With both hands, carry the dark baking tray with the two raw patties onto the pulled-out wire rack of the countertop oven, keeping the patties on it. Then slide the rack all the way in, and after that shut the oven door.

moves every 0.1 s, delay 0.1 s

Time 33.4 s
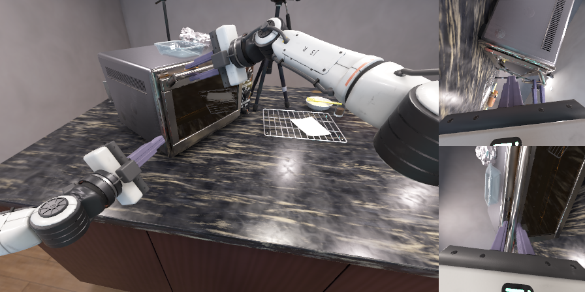C536 R480537401426539556529592474023e557523295 L462570361533507594458412521000e372557266

hold
hold
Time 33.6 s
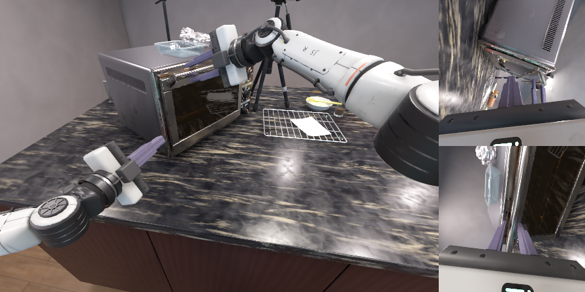C536 R480537401426539556529592474036e557523295 L462570361533507594458412521000e372557266

hold
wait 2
R503498498
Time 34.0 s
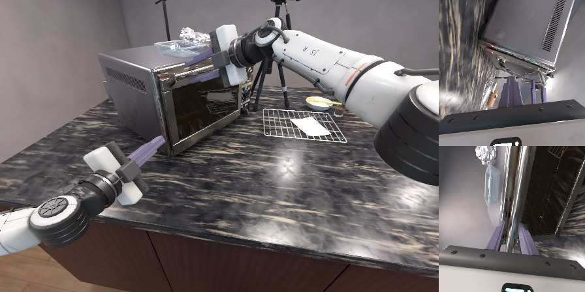C536 R480537401426539556529592474036e557523295 L462570361533507594458412521000e372557266

R507496495
R513494490
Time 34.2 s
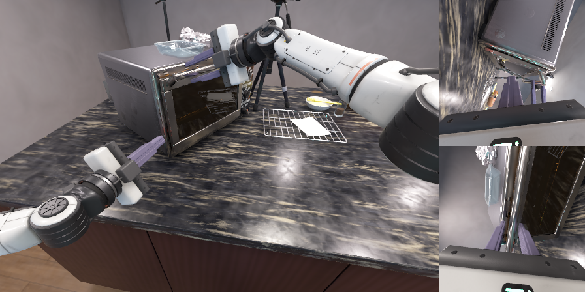C536 R482536400427539556529592474036e561522294 L462570361533507594457412521000e372557266

R519491486
R524488482
